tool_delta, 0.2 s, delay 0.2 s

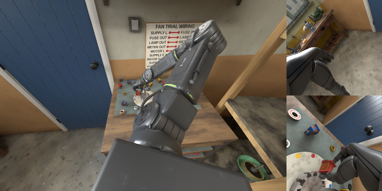R -36 476 556, 7 97 24, -97 1 25, 14, tips 13 22 104, 13 58 105, 5 37 53, -9 35 47, -18 35 43. L -505 340 -220, 0 100 0, 97 0 -26, 81, tips 13 10 103, 18 -89 104, 3 -90 105, -11 -90 102, -24 -88 86. Base. Head -75 43. Camera 1406, 0 68 73, 100 0 0

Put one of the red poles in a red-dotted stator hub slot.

R503500511500500500486t501509498i501491498m500500500r500500500l500500500 L500500500500500500500 B500500500 E500500
